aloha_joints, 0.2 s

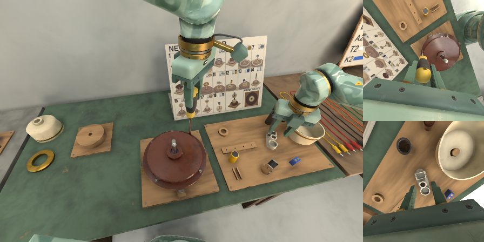R joints 93 55 -95 97 -124 97 31, 509 -311 64, 1 0 -100, -30 -95 0, 39. L joints 138 6 -121 91 156 -81 151, 462 6 233, -2 -1 -100, -89 46 1, 31. Torso joints 290. Base. Head 6 50. Camera 162 7 496, 64 6 -77, 10 -100 0
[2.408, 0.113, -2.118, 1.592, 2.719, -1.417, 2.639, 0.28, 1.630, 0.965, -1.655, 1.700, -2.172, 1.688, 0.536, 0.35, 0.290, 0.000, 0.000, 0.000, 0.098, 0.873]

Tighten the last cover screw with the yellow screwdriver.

[2.367, 0.124, -2.076, 1.581, 2.688, -1.470, 2.503, 0.20, 1.630, 0.963, -1.655, 1.698, -2.171, 1.688, 0.535, 0.35, 0.290, 0.000, 0.000, 0.000, 0.100, 0.874]
